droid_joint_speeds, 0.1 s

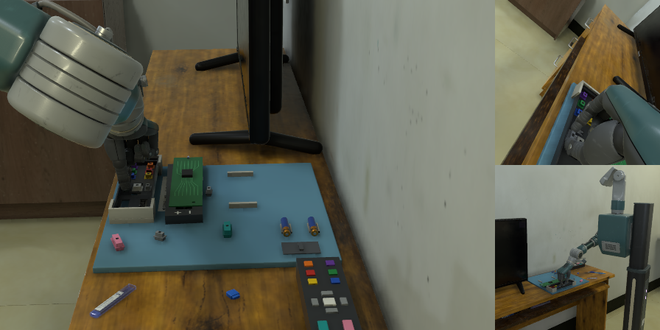R joints 62 42 -101 116 48 -35 12, 382 29 38, 3 5 -100, 27 96 5, 2, tips 15 35 124, 16 60 125, 7 44 69, -10 41 61, -22 40 56. Torso joints 626. Base. Camera 253 -1047 516, 27 88 -39, 95 -30 -1

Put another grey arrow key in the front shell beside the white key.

[0.00, 0.00, 0.00, 0.00, 0.00, 0.00, 0.00, 0.96, -0.001, -0.009, 0.001, 0.000, 0.000, 0.000, 0.000, 0.000, 0.000, 0.000, 0.000, 0.000, 0.000, 0.000, 0.000, 0.000, 0.000, 0.000, 0.00]
